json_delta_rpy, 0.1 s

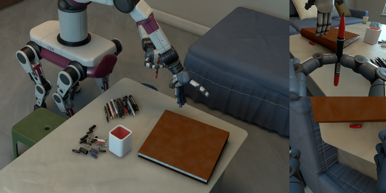R 882 -122 153, 67 1 -75, -75 -2 -67, 126, tips 0 -76 145, 23 74 146, 0 74 147, -23 74 147. L 608 -3 149, 70 -71 -1, -71 -70 0, 3, tips 0 13 129, 23 -89 140, 0 -8 132, -23 -77 145. Camera 1419 -1468 1240, -41 68 -61, 83 55 6

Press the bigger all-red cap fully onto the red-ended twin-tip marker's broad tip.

{"right": {"position": {"x": 12.2, "y": 5.6, "z": -9.4}, "rotation": {"roll": 0.0, "pitch": -4.2, "yaw": 0.2}}, "left": {"position": {"x": 0.1, "y": 0.4, "z": 0.1}, "grip": 0.00}}
